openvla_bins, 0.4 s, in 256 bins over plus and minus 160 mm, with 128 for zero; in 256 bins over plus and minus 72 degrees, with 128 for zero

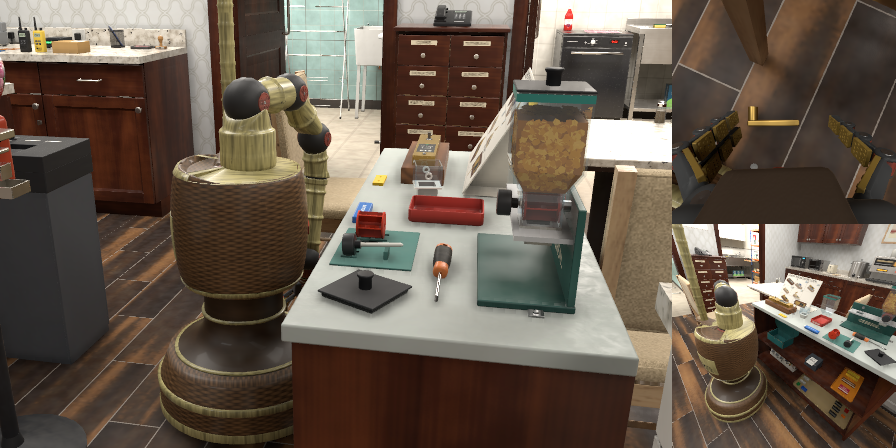R -119 327 2532, -8 76 65, 96 -11 25, 132. Base. Camera 1241, 0 -94 -33

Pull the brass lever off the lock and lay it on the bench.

120 146 139 131 126 130 254 128 128 128
